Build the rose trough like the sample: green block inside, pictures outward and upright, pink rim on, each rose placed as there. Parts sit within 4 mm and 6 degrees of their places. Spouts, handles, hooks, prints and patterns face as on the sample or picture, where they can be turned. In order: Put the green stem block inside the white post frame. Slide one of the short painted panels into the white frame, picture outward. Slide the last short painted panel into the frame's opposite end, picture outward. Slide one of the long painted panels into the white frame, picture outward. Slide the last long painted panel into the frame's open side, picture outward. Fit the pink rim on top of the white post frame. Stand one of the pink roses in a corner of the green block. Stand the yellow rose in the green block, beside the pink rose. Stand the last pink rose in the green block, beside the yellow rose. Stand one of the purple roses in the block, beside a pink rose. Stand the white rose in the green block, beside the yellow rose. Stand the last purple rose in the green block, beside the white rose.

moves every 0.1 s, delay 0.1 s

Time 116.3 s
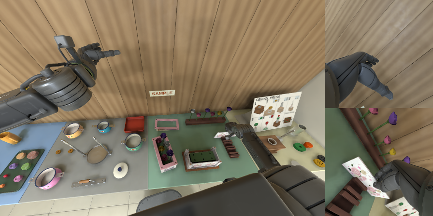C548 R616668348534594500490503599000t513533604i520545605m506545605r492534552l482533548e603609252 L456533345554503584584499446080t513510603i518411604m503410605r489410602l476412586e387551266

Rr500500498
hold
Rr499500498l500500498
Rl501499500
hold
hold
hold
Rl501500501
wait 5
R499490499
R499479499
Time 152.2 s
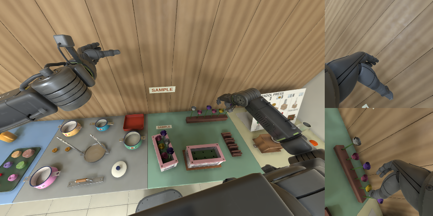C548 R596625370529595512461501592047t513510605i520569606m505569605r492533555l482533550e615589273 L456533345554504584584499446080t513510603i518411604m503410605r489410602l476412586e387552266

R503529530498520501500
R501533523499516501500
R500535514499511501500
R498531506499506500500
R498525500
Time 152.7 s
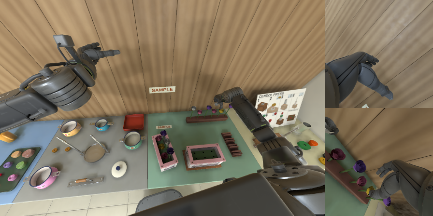C548 R598637383529596500488504599047t513510605i520569606m505569605r492533555l482533550e602597286 L456533345554504584584499446080t513510603i518411604m503410605r489410602l476412586e387552266

R498515498
R499508498
hold
hold
hold
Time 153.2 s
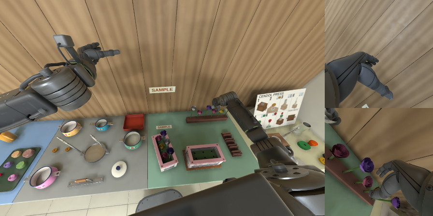C548 R597645383529596499490504599047t513510605i520569606m505569605r492533555l482533550e599599287 L456533345554503584584500446080t513510603i518411604m503410605r489410602l476412586e387552266

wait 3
R499505498500500501500
R499511498
R498516498500501501500
R498517498
R498514498
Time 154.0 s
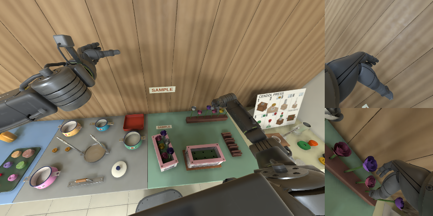C548 R597648383528596499490504599047t513510605i520569606m505569605r492533555l482533550e599600287 L456533345554503584584499446080t513510603i518411604m503410605r489410602l476412586e387552266

R499510498
hold
R500502499
hold
hold
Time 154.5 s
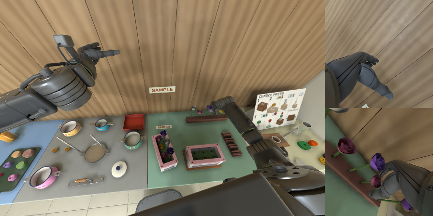C548 R597653383528596498491504599047t513510605i520569606m505569605r492533555l482533550e597602287 L456533345554503584584499446080t513510603i518411604m503410605r489410602l476412586e387552266

hold
Rt500505500i500496500m500495500
hold
Ri500495500m500495500
Rt500504500i500495500m500495500
Rt500504500i500494500m500495500
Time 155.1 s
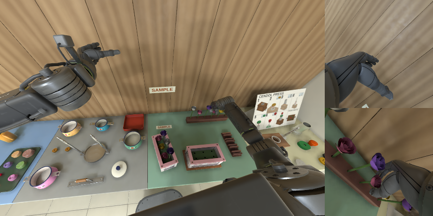C548 R597653383528596498491504599037t513514605i520565606m505563605r492533555l482533550e597602287 L456533345554503584584499446080t513510603i518411604m503410605r489410602l476412586e387552266

Rt500504500i500494500m500495500
Rt500504500i500494500m500495500
Rt500501500i500498500m500499500
Rt500502499i500499499
Rr500501499l500500499
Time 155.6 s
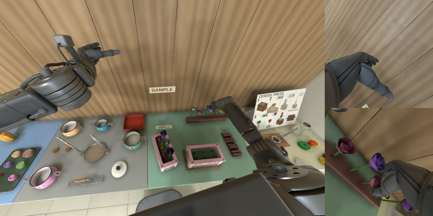C548 R597653383528596498491504599030t513516605i520559606m505559606r492533555l482533550e597602287 L456533345554503584584499446080t513510603i518411604m503410605r489410602l476412586e387552266

hold
Rm500499499
hold
hold
Rt500502500l501500500
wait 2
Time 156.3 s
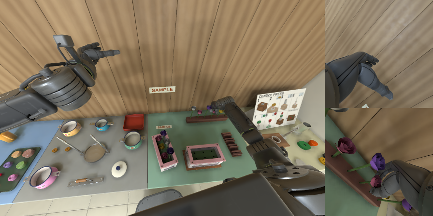C548 R597653383528596498491504599030t513517604i520559605m505559605r492534554l482533549e597602287 L456533345554503584584499446080t513510603i518411604m503410605r489410602l476412586e387552266

hold
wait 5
R499490498
R499479498
R499463497500498500500
R498453496500496500500
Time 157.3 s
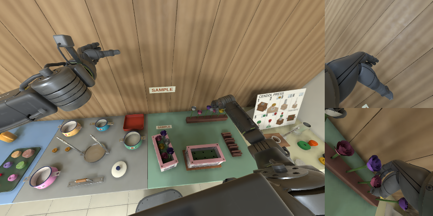C548 R596649383528596499491504599029t513517604i520559605m505559605r492534554l483533549e598601286 L456533345554503584584499446080t513510603i518411604m503410605r489410602l476412586e387552266

R494451490500490500500
R491456484500484500500
R489465480500479499500
R489472478500477499500
R488478477500477500500
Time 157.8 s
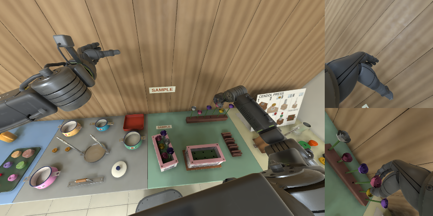C548 R593630378528596505470504595029t513517604i520559605m505559605r492534554l483533549e607594283 L456533345554503584584500446080t513510603i518411604m503410605r489410602l476412586e387552266

R488481477500477500500
R487482476500477500500
R487484476500477500500
R487485475500477500500
R487486474500477500500e510489485
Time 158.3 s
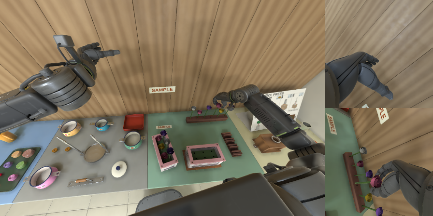C548 R588622368526595515439504579029t513517604i520559605m505559605r492534554l483533549e616585275 L456533345554503584584500446080t513510603i518411604m503410605r489410602l476412586e387552266

R486487474500477500500
R486488474501477501500
R486489473501477501500
R486490473500477500500
R486491473500477500500
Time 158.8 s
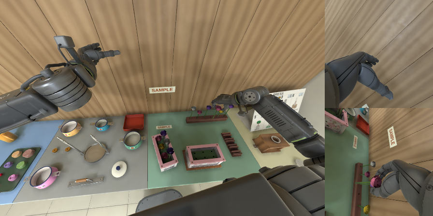C548 R582617357518595524415503553029t513517604i520559605m505559605r492534554l483533549e620582268 L456533345554503584584499446080t513510603i518411604m503410605r489410602l476412586e387552266

R486491473500477500500
R486492472500477501500
R486493472500477500500e503497492
R486494473500477500500e507487493
R485494473500477500500e509481495
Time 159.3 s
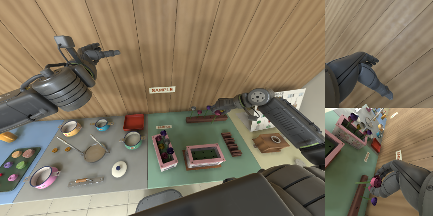C548 R576613345509595530402503520029t513517604i520559605m505559605r492534554l483533549e621583263 L456533345554503584584499446080t513510603i518411604m503410605r489410602l476412586e387552266

R485495473500477501500e508482495
R485495473500477501500e507484496
R486496473501477501500e505486497
R486497473501477501500e506482498
R486498472500477501500e505482500
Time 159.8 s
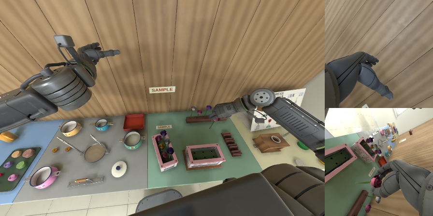C548 R569611334498595532401503484029t513517604i520559605m505559605r492534554l483533549e624576260 L455533345554503584584500446080t513510603i518411604m503410605r489410602l476412586e387552266

R485499472500477500500e504484502
R485500473500477500500e502489504
R485501473500477500500e501492505
R485502473500477501500e502488506
R485503473500477501500e502486507
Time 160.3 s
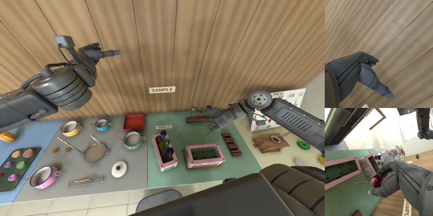C548 R562611322486595529413503450029t513517604i520559605m505559605r492534554l483533549e626570260 L456533345554503584584499446080t513510603i518411604m503410605r489410602l476412586e387552266

R486505474500477501500
R486507474500477500500
R486509475500477501500
R486511475500478501500
R487515476499478501500
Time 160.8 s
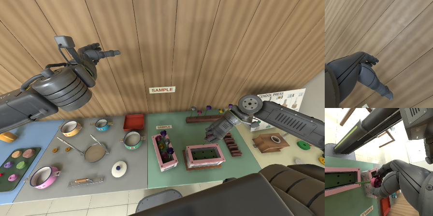C548 R556615310476594523436502423029t513517604i520559605m505559605r492534554l483533549e626566264 L456533345554503584584499446080t513510603i518411604m503410605r489410602l476412586e387552266

R487520477499480500500
R489526481500484500500
R492529485500489500500
R495525490500494500500
R498519495
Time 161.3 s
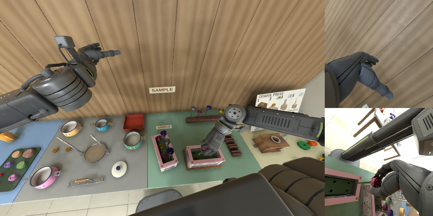C548 R551626302470594515458501409029t513517604i520559605m505559605r492534554l483533549e625557274 L456533345554503584584499446080t513510603i518411604m503410605r489410602l476412586e387552266

R500510498
hold
R500500499
hold
hold
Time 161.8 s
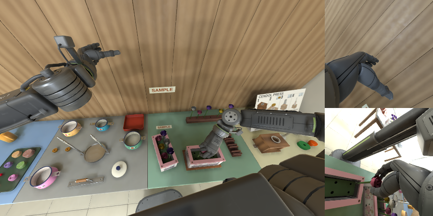C548 R551629301470594515459501409029t513517604i520559605m505559605r492534554l483533549e623553278 L456533345554503584584500446080t513510603i518411604m503410605r489410602l476412586e387552266

hold
hold
R499506499
R498513500500500499500
R498518500e486480529
R498518500e484482529
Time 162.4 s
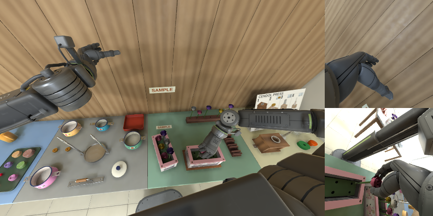C548 R550632302471594515459502409029t513517604i520559605m505559605r492534554l483533549e621551282 L455533345554503584584500446080t513510603i518411604m503410605r489410602l476412586e387552267

R499515499
R500512499
hold
hold
R499500499
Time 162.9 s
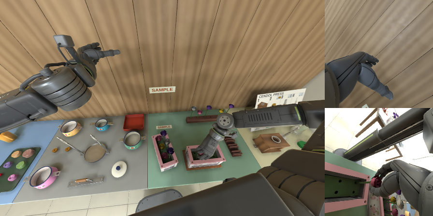C548 R550638302471595515459502409029t513517604i520559605m505559605r492534554l483533549e617546290 L456533345554503584584499446080t513510603i518411604m503410605r489410602l476412586e387552266

R499500499
hold
hold
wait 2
R500506499500500499500
R499513500499500498500e485497521
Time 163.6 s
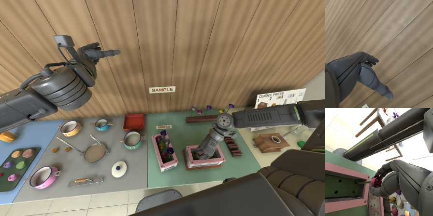C548 R550638302471595515459502409029t513517604i520559605m505559605r492534554l483533549e617546290 L456533345554503584584499446080t513510603i518411604m503410605r489410602l476412586e387552266

R498519500e481498526
R498519500499500498500e478496528
R499515500499500498500e476494527
R500511499e476491525
R500506500500500499500
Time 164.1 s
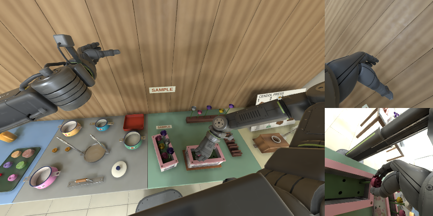C548 R550645302474596513459501409029t513517604i520559605m505559605r492534554l483533549e609544300 L456533345554503584584499446080t513510603i518411604m503410605r489410602l476412586e387552266

hold
hold
hold
Rt500501500
Rt501500500i500499500
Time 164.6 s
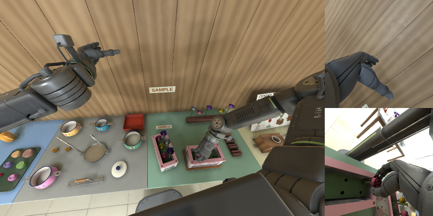C548 R550647302474596513459501409029t513517604i520559605m505559605r492534554l483533549e605542304 L456533345554503584584500446080t513510603i518411604m503410605r489410602l476412586e387552266

Rt500499500i500501500m500501500
Rt500498500i500502500m500502500
Rt500497500i500503500m500503500
Rt500497500i500504500m500504500
Rt500495500i500507500m500508500r500500501
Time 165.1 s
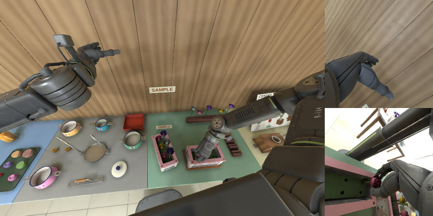C548 R550647302474596513459501409034t513514604i520561605m505561605r492534554l483533549e605542304 L456533345554503584584499446080t513510603i518411604m503410605r489410602l476412586e387552266

Ri500506500l500500501
hold
Ri500502500
hold
hold
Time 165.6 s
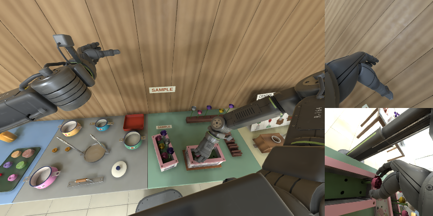C548 R550647302474596513459501409046t513510604i520568605m505569605r492534555l483533550e605542304 L456533345554503584584499446080t513510603i518411604m503410605r489410602l476412586e387552266

hold
R500489498i500501500
R501478499
R504463505500503500500e519483475
R509455511500508501500e526483463
R515457518501514502500
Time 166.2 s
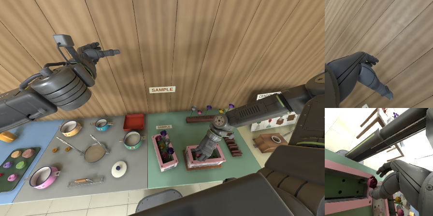C548 R550640303475596513458501409046t513510604i520569605m505569605r492534555l483533550e608538300 L456533345554503584584499446080t513510603i518411604m503410605r489410602l476412586e387552266

R519464523501518503500
R522473527502521503500
R524479530502522503500
R525484531502522502500e511500477
R525487531502522502500e509503481
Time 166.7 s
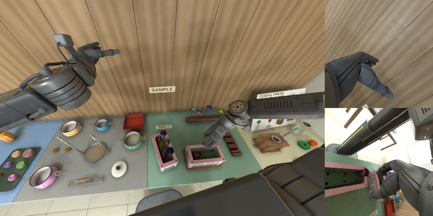C548 R558625314475594522436501424046t513510604i520569605m505569605r492534555l483533550e619534283 L455533345554503584584500446080t513510603i518411604m503410605r489410602l476412586e387552266

R525489531503522502500e508504483
R525491531503522502500e507505485
R525492532503521502500e505506490
R525494532503521502500e505508491
R525496532504522501500e504508493
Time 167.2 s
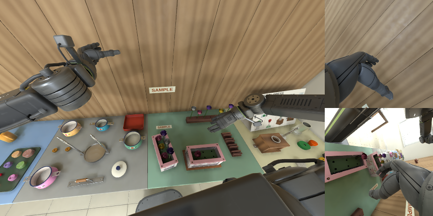C548 R570621330481593533414500450046t513510604i520569605m505569605r492534555l483533550e623536275 L456533345554503584584500446080t513510603i518411604m503410605r489410602l476412586e387552266

R525497532504522501500e504511494
R525498532504522501500
R525500532504522501500
R525502532504522500500
R525502533504522500500
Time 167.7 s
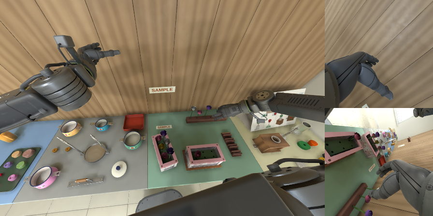C548 R582620345491590542402499481046t513510604i520569605m505569605r492534555l483533550e624541273 L456533345554503584584499446080t513510603i518411604m503410605r489410602l476412586e387552266

R524503533504522500500
R524505532504522499500
R524507532505522499500
R524509532505522499500
R523510532504522499500
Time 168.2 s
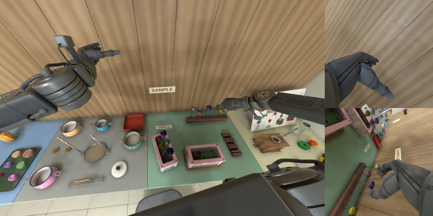C548 R594622361507588547401499515046t513510604i520569605m505569605r492534555l483533550e624548275 L455533345554503584584499446080t513510603i518411604m503410605r489410602l476412586e387552266

R523513532504522498500
R523516531504522498500
R522519530504522498500
R520524528504521498500
R517530525504519498500
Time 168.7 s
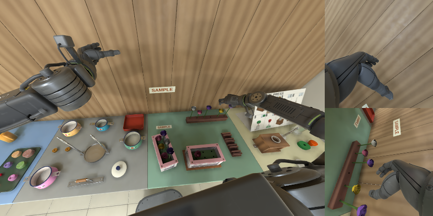C548 R606630377526585546414499550046t513510604i520569605m505569605r492534555l483533550e621567279 L455533345554504584584499446080t513510603i518411604m503410605r489410602l476412586e387552266

R512533519503513498500
R507533511502508498500
R503527504
R500519500
R499510498
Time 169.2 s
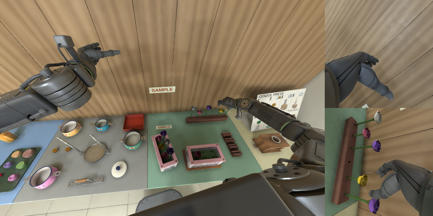C548 R610643384534583544423499563046t513510604i520569605m505569605r492534555l483533550e616578283 L455533345554504584584499446080t513510603i518411604m503410605r489410602l476412586e387552266

R499504498
hold
hold
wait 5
R499498498
hold
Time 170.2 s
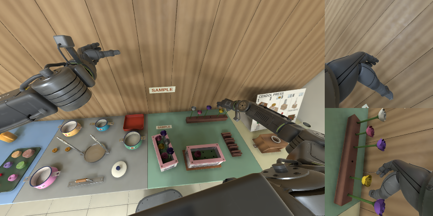C548 R610646384535583544423499563046t513510604i520569605m505569605r492534555l483533550e615580283 L456533345554503584584500446080t513510603i518411604m503410605r489410602l476412586e387552266

hold
hold
R499504498
R499510498
R499515498
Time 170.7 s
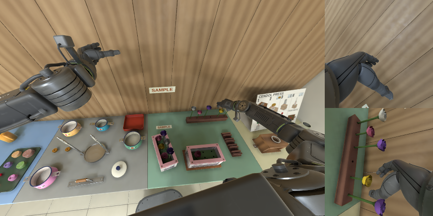C548 R610646384535583544423499563046t513510604i520569605m505569605r492534555l483533550e615580283 L456533345554503584584500446080t513510603i518411604m503410605r489410602l476412586e387552266

R499516498
R499514498
R499510497
R499505498
hold
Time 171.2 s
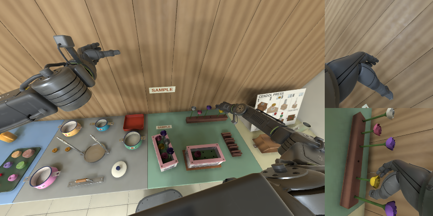C548 R610653383535583544423499563046t513510604i520569605m505569605r492534555l483533550e612585283 L456533345554503584584499446080t513510603i518411604m503410605r489410602l476412586e387552266

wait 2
Rt500503500i500497500m500497500
Rt500505500i500495500m500495500
Rt500505500i500495500
Rt500504500i500495500m500495500
Rt499504500i500495500m500495500
